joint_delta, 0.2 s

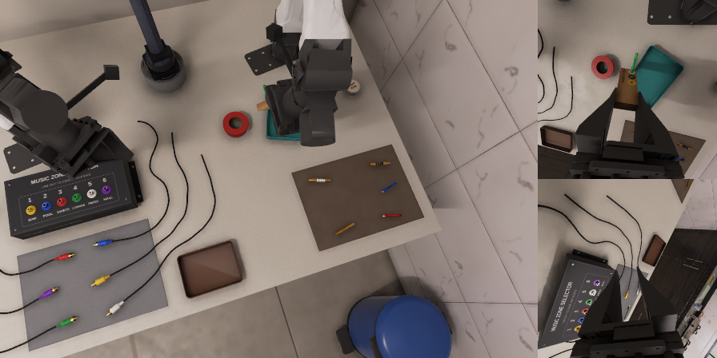R joints 32 -43 132 56 91 88, 228 -145 159, 50 29 -82, 67 47 57, 30. L joints 24 5 102 84 78 12, 229 175 125, -26 -12 -96, 15 97 -16, 34. Camera 559 -65 811, -24 20 -95, 46 89 7

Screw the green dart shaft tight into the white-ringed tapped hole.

R499500500501500500499 L501459543503558414498
